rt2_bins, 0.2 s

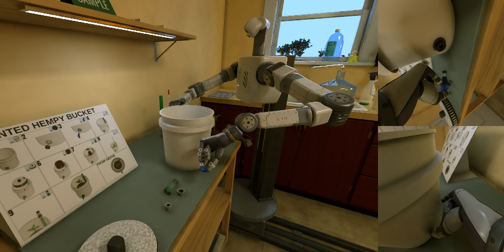R 588 238 72, -29 62 -73, 91 42 0, 54, tips 14 0 125, 15 94 125, 6 44 74, -10 40 66, -21 39 59. L 517 535 90, 53 58 -62, -61 76 20, 6, tips 16 -30 124, 16 -56 126, 6 -45 64, -10 -42 57, -22 -42 52. Base. Camera 682 1088 456, -18 -92 -34, -98 19 1

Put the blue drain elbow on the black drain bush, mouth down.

0 128 128 128 128 128 128 111 128 128 128 128 128 128 128 128 128 128 128 128 128 128 128 115 125 127 167 125 103 255 128 128 128 128 128 128 128 128 128 128 128 128 128 128 128 128 128 128
